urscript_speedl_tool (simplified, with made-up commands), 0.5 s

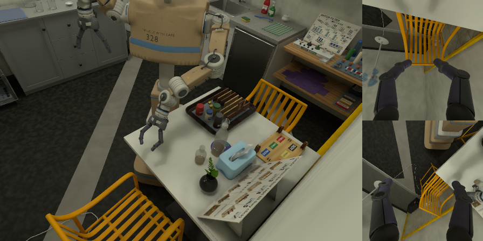R -371 541 967, 0 100 0, 99 0 -17, 126, tips 0 -74 146, 0 74 147. L -101 837 642, -37 75 -55, 83 0 -55, 47, tips 0 32 146, 0 -32 147. Base. Camera 1947, 5 72 69, 100 -6 0

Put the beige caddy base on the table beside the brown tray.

right: speedl(in_tool([0.000, 0.000, 0.000, 0.00, 0.00, 0.00]), a=5)
right: rq_move(0)
right: set_thumb([0.000, 0.000, 0.000])
right: set_index([0.000, 0.000, 0.000])
left: speedl(in_tool([0.000, 0.000, 0.000, 0.00, 0.00, 0.00]), a=5)
left: rq_move(0)
left: set_thumb([0.000, 0.120, -0.041])
left: set_index([0.000, -0.123, -0.038])
set_base([0.000, 0.000, 0.000])
